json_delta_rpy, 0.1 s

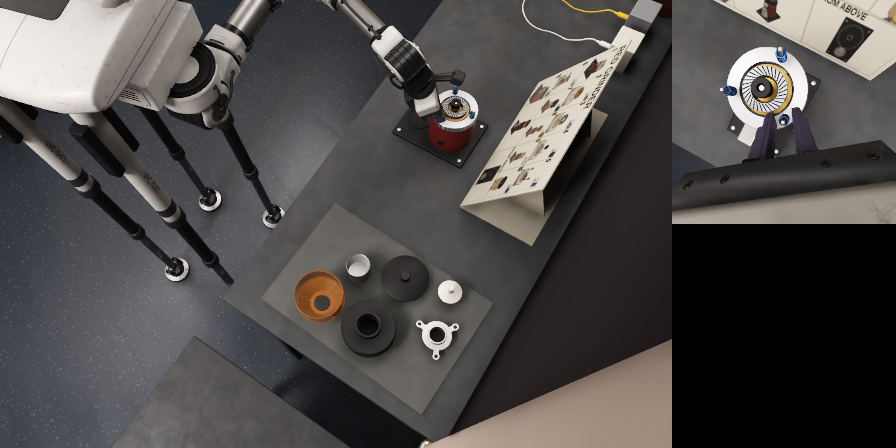R 708 228 143, 34 16 -93, 44 -90 0, 22. Base. Camera 834 -534 1324, -20 33 -92, 94 34 -8

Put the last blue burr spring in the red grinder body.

{"arm": {"grip": 0.24}}
